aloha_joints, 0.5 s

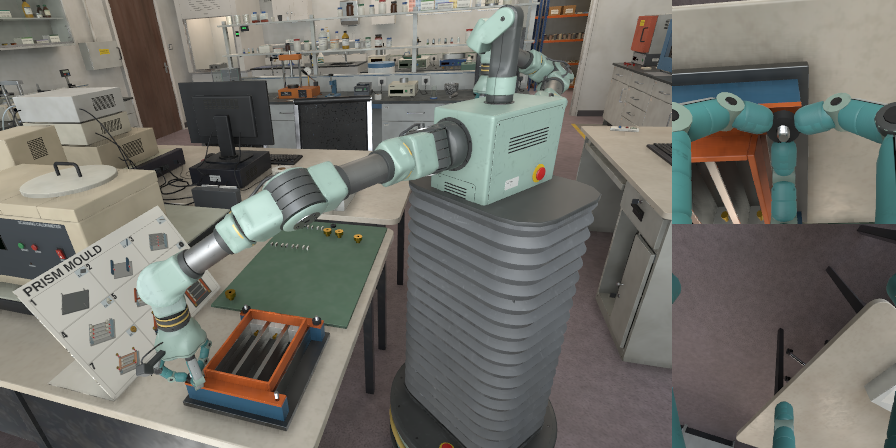R joints 107 66 -65 134 -114 147 153, 284 -299 373, 0 0 -100, 72 70 0, 142, tips 0 -82 147, 71 41 147, -71 41 147. L joints 73 101 -120 47 -71 71 -19, 79 815 62, 0 -1 -100, 41 91 -1, 17, tips 0 17 131, 15 -8 131, -14 -8 131. Torso joints 351. Base. Camera -598 861 692, 76 -47 -44, -55 -84 -6
[1.274, 1.761, -2.103, 0.829, -1.241, 1.239, -0.331, 0.12, 0.000, 0.017, 0.131, 0.015, -0.008, 0.131, -0.014, -0.008, 0.131, 1.866, 1.151, -1.131, 2.342, -1.992, 2.571, 2.675, 1.00, 0.000, -0.082, 0.147, 0.071, 0.041, 0.147, -0.071, 0.041, 0.147, 0.351, 0.000, 0.000, 0.000]

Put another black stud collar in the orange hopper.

[1.281, 1.755, -2.126, 0.824, -1.222, 1.227, -0.335, 0.02, 0.000, 0.015, 0.131, 0.011, -0.007, 0.130, -0.011, -0.007, 0.130, 1.866, 1.151, -1.131, 2.342, -1.992, 2.571, 2.675, 1.00, 0.000, -0.082, 0.147, 0.071, 0.041, 0.147, -0.071, 0.041, 0.147, 0.351, 0.000, 0.000, 0.000]
